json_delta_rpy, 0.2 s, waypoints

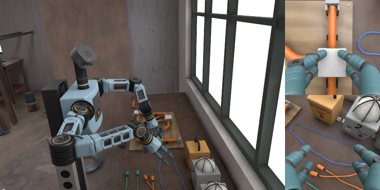R 457 -302 171, 50 29 -82, 50 -87 0, 80, tips 19 -48 131, 19 48 131, -19 48 131, -19 -48 131. L 456 42 67, 32 0 -95, -1 -100 0, 20, tips 19 17 131, 19 -18 131, -19 -36 131, -19 35 131. Base. Camera 391 -1237 832, -1 94 -35, 100 -1 -6

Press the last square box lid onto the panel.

{"right": {"position": {"x": 2.9, "y": -0.2, "z": -1.0}, "rotation": {"roll": -0.1, "pitch": 0.1, "yaw": 0.0}, "thumb": {"thumb_x": 0.0, "thumb_y": 0.2, "thumb_z": 0.0}, "index": {"index_x": 0.0, "index_y": 0.5, "index_z": 0.0}, "middle": {"middle_x": 0.0, "middle_y": 0.5, "middle_z": -0.1}, "ring": {"ring_x": 0.0, "ring_y": 0.4, "ring_z": 0.0}}, "left": {"position": {"x": 0.6, "y": 1.2, "z": 0.2}, "rotation": {"roll": 0.3, "pitch": 1.5, "yaw": 0.0}, "grip": 0.20, "thumb": {"thumb_x": 0.0, "thumb_y": 2.5, "thumb_z": -1.1}, "index": {"index_x": 0.0, "index_y": -2.5, "index_z": -1.1}, "middle": {"middle_x": 0.0, "middle_y": -2.0, "middle_z": 0.0}, "ring": {"ring_x": 0.0, "ring_y": 2.0, "ring_z": 0.0}}, "base": {"forward": 0.0, "left": -0.1, "turn_left": 0.0}}
